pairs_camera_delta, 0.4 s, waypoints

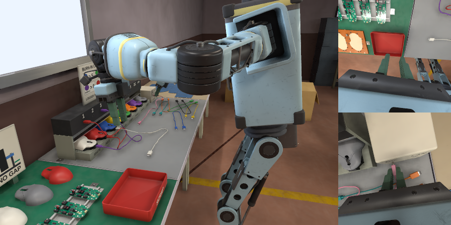R -88 -127 1695, -39 82 42, 26 -34 90, 10. L -152 22 749, 15 95 29, 41 -33 85, 28. Base. Camera 526, -1 -94 -35

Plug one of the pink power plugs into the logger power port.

R: position x=-17 y=-2 z=+4 rotation rx=+0.1 ry=-0.1 rz=+0.1 grip=-10 | L: position x=+0 y=+0 z=+0 rotation rx=+0.1 ry=-0.1 rz=+0.3 | base forward=-1 left=+1 turn_left=+0.0
